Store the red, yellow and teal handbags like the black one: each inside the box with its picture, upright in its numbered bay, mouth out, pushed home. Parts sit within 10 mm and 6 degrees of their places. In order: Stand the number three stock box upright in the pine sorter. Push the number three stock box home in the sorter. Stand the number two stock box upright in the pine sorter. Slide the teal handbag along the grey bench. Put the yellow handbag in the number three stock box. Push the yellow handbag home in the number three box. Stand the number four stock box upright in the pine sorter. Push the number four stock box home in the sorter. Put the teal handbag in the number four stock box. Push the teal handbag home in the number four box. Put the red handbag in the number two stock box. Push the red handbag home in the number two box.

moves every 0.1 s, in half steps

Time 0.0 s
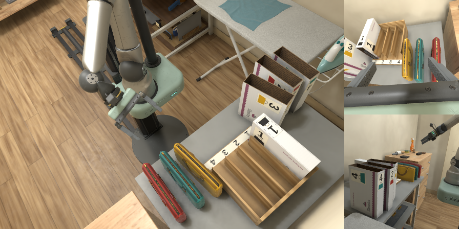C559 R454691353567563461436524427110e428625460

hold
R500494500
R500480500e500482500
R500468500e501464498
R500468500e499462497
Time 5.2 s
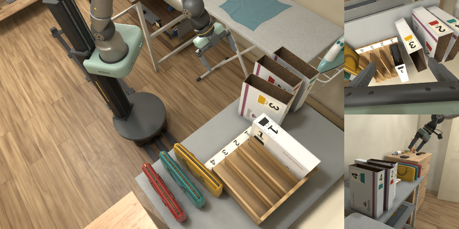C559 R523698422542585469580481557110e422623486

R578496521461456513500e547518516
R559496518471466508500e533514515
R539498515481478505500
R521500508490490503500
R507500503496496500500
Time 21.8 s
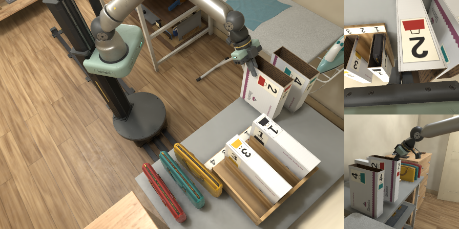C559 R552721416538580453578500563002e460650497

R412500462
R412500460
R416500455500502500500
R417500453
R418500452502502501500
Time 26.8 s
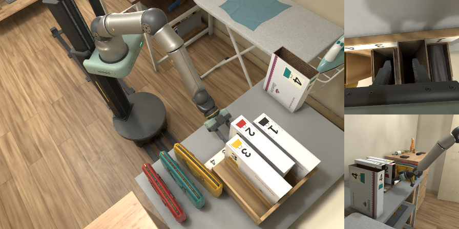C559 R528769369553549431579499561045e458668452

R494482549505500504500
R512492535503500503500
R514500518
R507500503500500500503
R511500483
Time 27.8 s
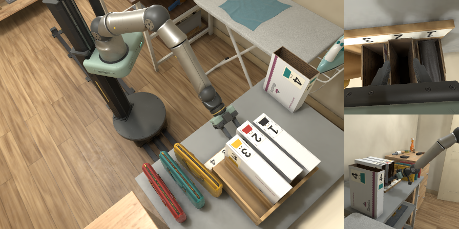C559 R534765370552553433579499561048e461670455

R514500480
R505500493
hold
hold
hold
R481490521
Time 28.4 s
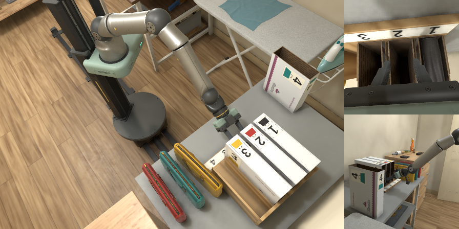C559 R537766366552553433579499561048e462672454

R459480540501500503500
R434474537505500504500
R414476523509498505500
R401478512510498508500
R399478506512498509503
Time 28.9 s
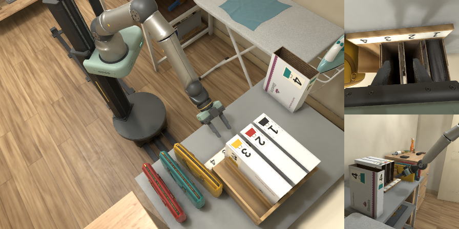C559 R520760374551557436579500562048e450655454

R400480505512496509500
R397478501512496509500
R398478504511496511500
R398478504511498511500
R397478501514498509500
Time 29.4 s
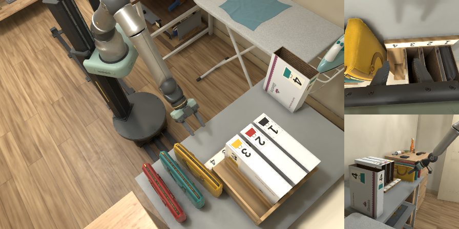C559 R490753375546569444577500564051e428640449

R399476496514496509503
R400476487514496509500
R406476481513496511500
R420478474512498509500
R442482473508498507500
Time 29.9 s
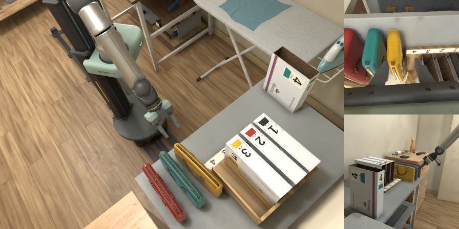C559 R464746371541578454575500566054e401633445

R468490483505498504500
hold
hold
hold
R486516486498504499488
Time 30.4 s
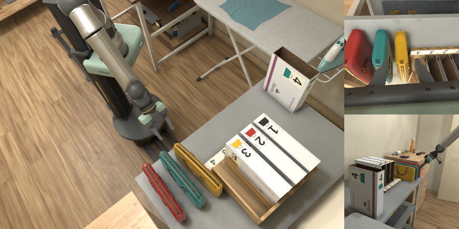C559 R460745369540580456574500567054e396633444

R475534471495508496472
R467544462494510493500
R464546460491510495490
R466542466493510495500
R477534470495508496500
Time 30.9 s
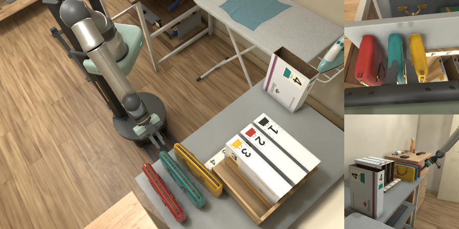C559 R452756360540576448580499560016e397640435

R495518468
R517504468
R525500467498500499500
R526500465
R525500462
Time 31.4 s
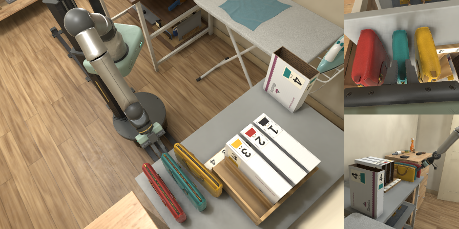C559 R455759350540574446581500559016e400645430

R524500464
R526500465
R526500465
R524500464
R523500468
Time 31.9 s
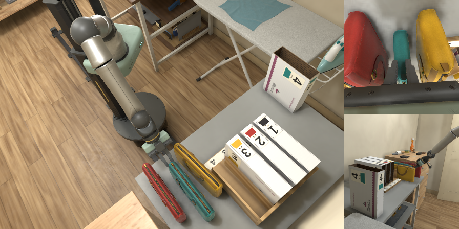C559 R462759341540574446581500559016e403651425

R513500482
R503496497500500500503
R491480514500500500503
R481464527500500500518
R482444536
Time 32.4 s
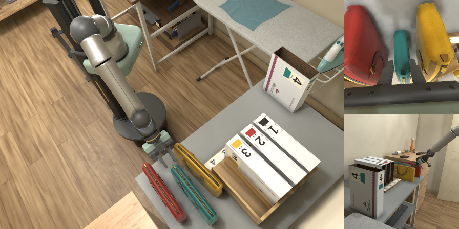C559 R462754341540574446581500559035e402649427

R488432543502498501522
R494436555505494504500
R498450568507492505508
R500480577507490505500
R501510582507490505500
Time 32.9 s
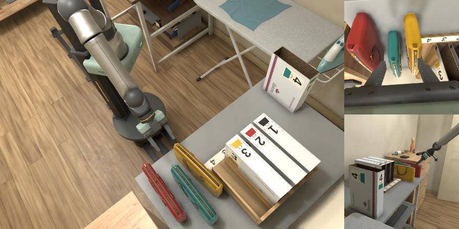C559 R460740358540577451577500563065e395635441

R501526569507492505500
R502526550505494504500
R501516526
R499506508
hold
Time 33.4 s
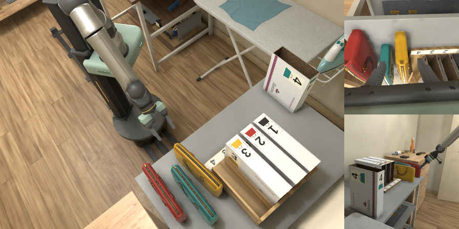C559 R460745369540580455575500567065e397633444

hold
R516516480
R535534460
R547546449
R546546447
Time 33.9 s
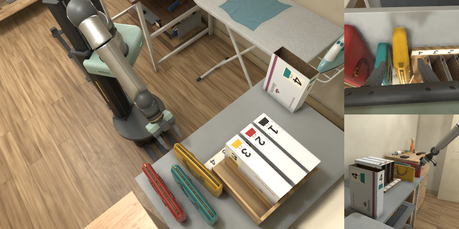C559 R466752362540580456574499567065e403640437

R543542450
R535534460500500500500
R521518478
hold
R500500500
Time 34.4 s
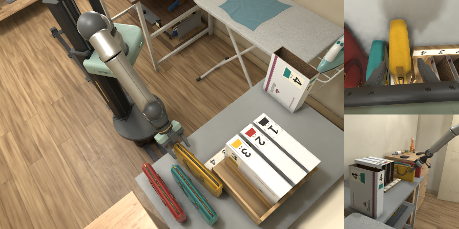C559 R474759354540580456574499567065e409649429

hold
R500500500500500500460
R500500500500500500460
R500500500500500500460
R500500500500500500490
R500498500500500500490
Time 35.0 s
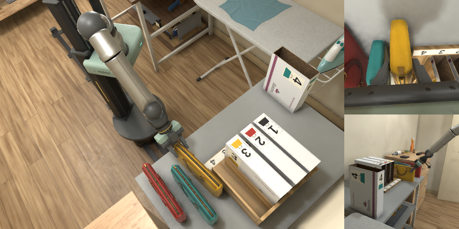C559 R474759354540580456574499567047e409649429

R500482500500500500490
R500464500
R501454498
R500458500
R500474500
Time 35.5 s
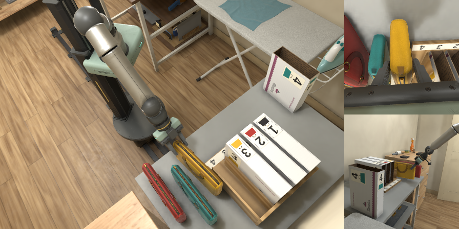C559 R474752354540581457574499567047e407645432

hold
R501498498
hold
R497498503496500499500
R484498520
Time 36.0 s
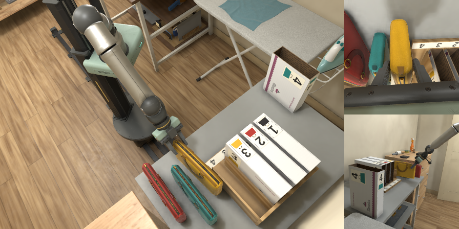C559 R474750354540581456574499567047e406644433

R467498541
R451498556
R443500566
R441500571
R445500576
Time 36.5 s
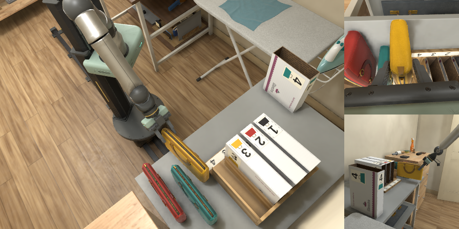C559 R462750368540580455574500567047e399635442

R472500579501498498500
R505500581501496498500
R545500568500494500500
R574498552498492499500
R585498541498492499500
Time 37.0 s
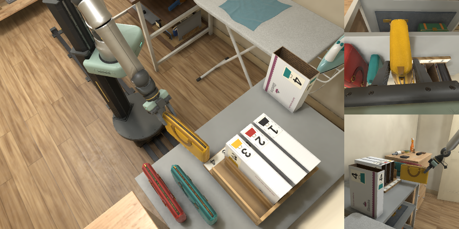C559 R465750389542580458572500570047e405629452

R583498536498492499500
R570498529499494497500
R554498521499496497500
R527498513499496497500
R509496504
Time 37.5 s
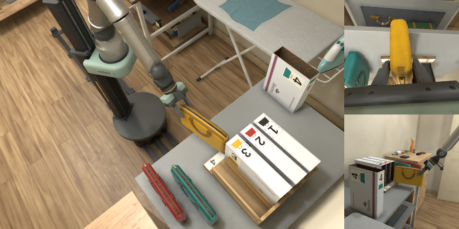C559 R482751397544580460568500574047e416630456

hold
hold
R505498491
R511498483
R513500482
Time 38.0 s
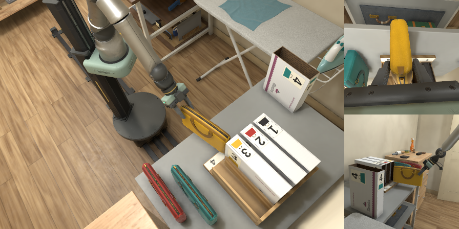C559 R482750395544580460568499574047e417631455

R513498483
R505498487
R498496489
R493498491
R495498492
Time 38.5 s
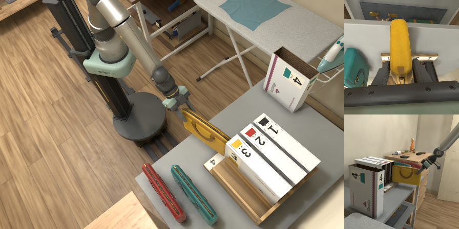C559 R484750391544580460568499574047e416632453

R505498493498502499500
R515498495498506499500
R530498499499512497500
R542498501499516497500
R548498497498516499500
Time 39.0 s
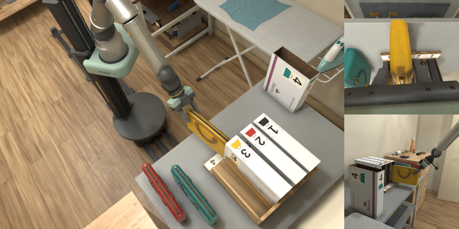C559 R490751390541581457574499567047e426634458

R549498489496514499500
R546500475497510497500
R544502463499506497500
R545504449
R551504440
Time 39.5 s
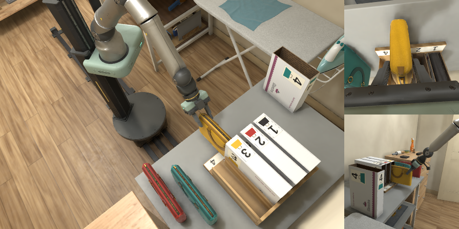C559 R501751383536581454579499561047e439642459

R551504434
R549502433
R548502435
R546502436
R540502445
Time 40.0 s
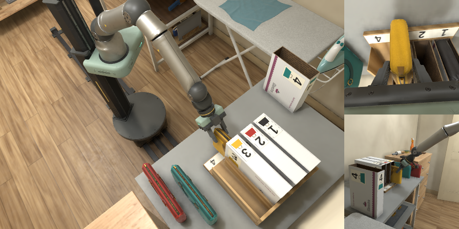C559 R517753364537581454579499561047e446656448

R532502456496502499500
R517500477
R507500494
hold
hold
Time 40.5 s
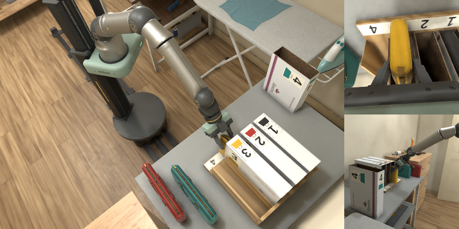C559 R521754358536580452580500560047e449662446

R500500500502500501510
hold
hold
hold
R491502512
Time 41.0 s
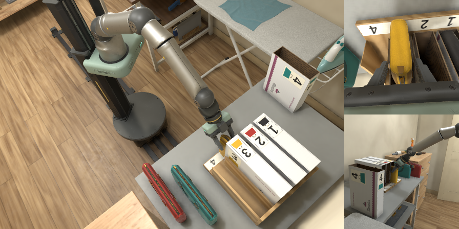C559 R521754358536580453580499560057e449662445

R478506530
R468506544
R466508545
R475506533
R490504515
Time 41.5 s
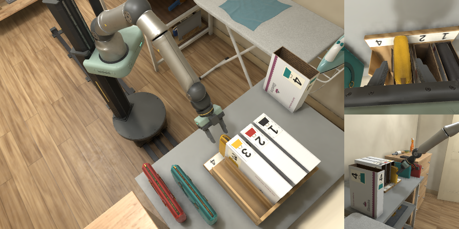C559 R514755367536580453580499560057e446654450

hold
hold
R500500500500500500477
hold
hold
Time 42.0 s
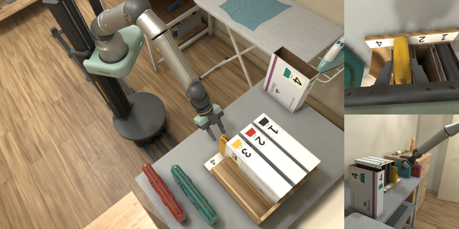C559 R514755368536580453580499560034e446654451

hold
R505500491
R517500477
R525500467
R527500463
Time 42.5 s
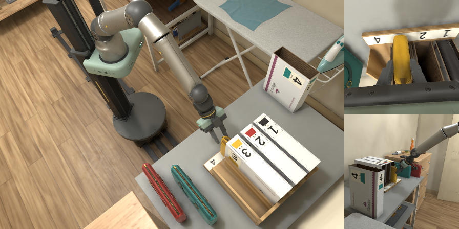C559 R517755363536580453580499560034e447657448

R526500465
R525500467
R519498473
hold
hold
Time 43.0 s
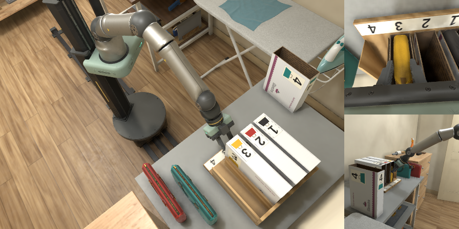C559 R522755356536580453580499560034e450665444

hold
hold
R487492523
R478480547500500500504
R493468568
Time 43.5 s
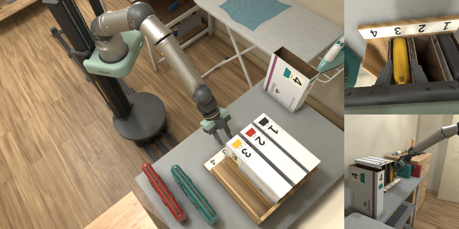C559 R519752363537580453580499560038e448659448

R519466578500500500506
R537464583
R543464583497500501505
R546466582
R548466582500502500505
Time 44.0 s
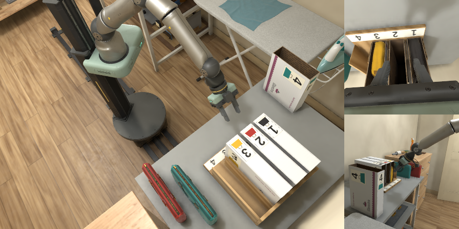C559 R529743384537580452580500561049e453650467

R547464580
R548464582498500499505
R548464582
R546466582498502499505
R548464581
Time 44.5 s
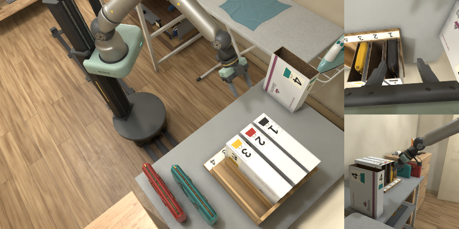C559 R543732410537579451580500559064e457648487

R550466581500500500505
R548466581498500499500
R546466582498500499503
R548464582
R547464578498502499503
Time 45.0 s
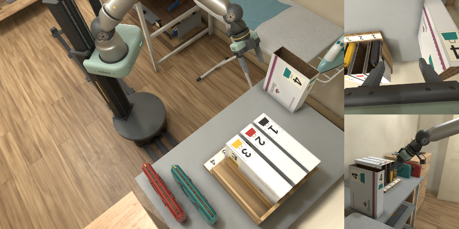C559 R556722432537578450581500559075e458649502

R548466582
R548466582
R547464580
R545466577498500499500
R539472566
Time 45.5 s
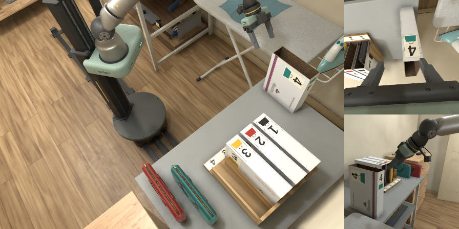C559 R569713455537577449581500559075e461654512

R529478552
R515488527501500498500
R505496508
hold
R502500501500500500500
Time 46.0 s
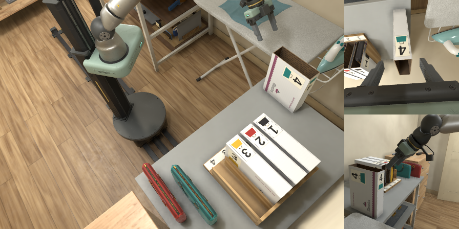C559 R572710460538577449581499559075e463656514

hold
hold
B501499500
B508494500
B520486500
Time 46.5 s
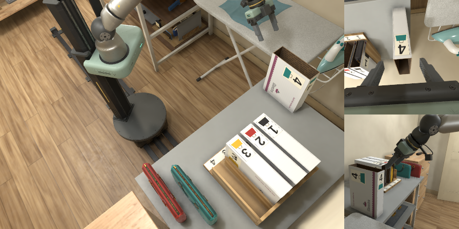C559 R572710459538577448581499559075e464657513

R501504496 B529480500
B528480500
B518487500
hold
hold
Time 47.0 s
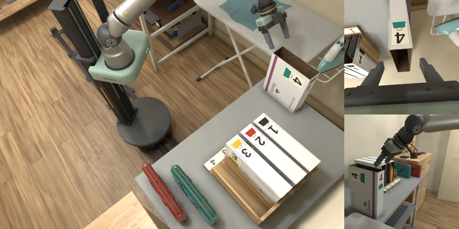C559 R581711448537577449581500559075e472657502

hold
hold
hold
hold
R510524485
R523548468
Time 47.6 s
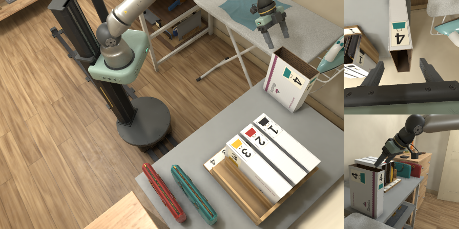C559 R581712447538577449581499559075e473658502

R532562456
R532562455
R528558459
R524550466
R513526482
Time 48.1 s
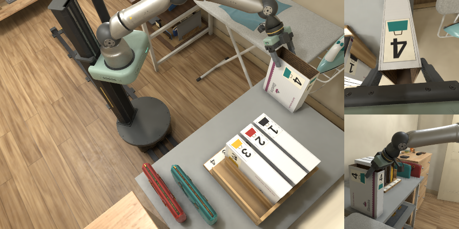C559 R590729436537577449581500558075e482672493

R505508493
hold
hold
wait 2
R499500502
R499500504
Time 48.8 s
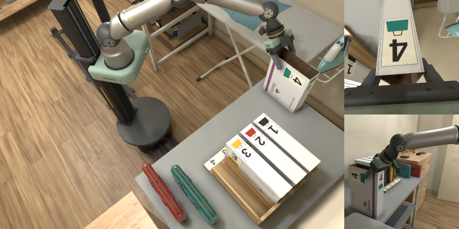C559 R590730435538577449581500559075e482673492

hold
hold
hold
R500500500500500500479
hold
hold
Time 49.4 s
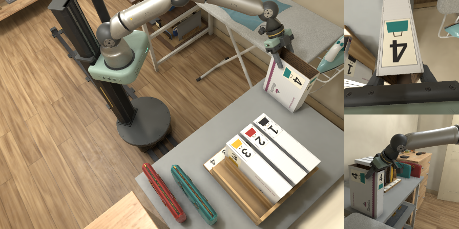C559 R590730436538577449581500559057e482672492

hold
R500490500
R500472500500500500496
R500460500
R500458500
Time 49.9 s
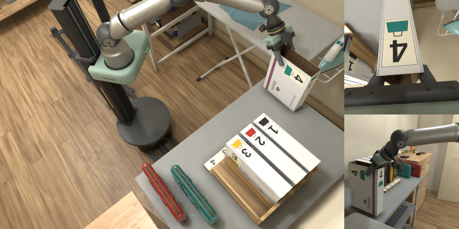C559 R590726436537577449581500559057e481671492

R502470501
R501486498
hold
R500500500
hold
hold
